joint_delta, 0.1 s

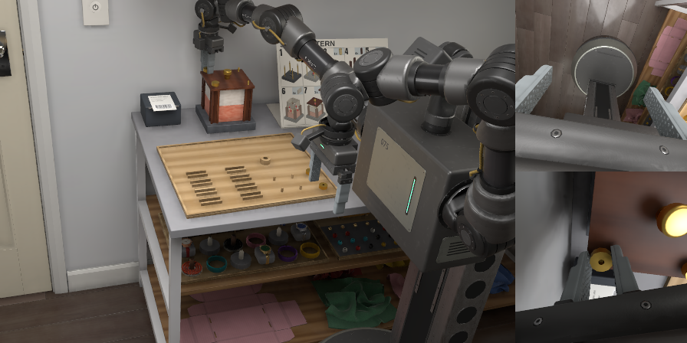R joints -39 125 -50 38 23 78 -66, 349 -854 175, 0 0 -100, -35 94 0, 24. L joints 161 14 -122 117 -45 56 -165, 369 112 307, 0 0 -100, 0 -100 0, 110. Torso joints 569. Base. Camera 896 1040 982, -32 -79 -52, -94 33 8

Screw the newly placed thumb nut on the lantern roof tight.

R500503507504474501539510 L500500500499500500500500 B500500500
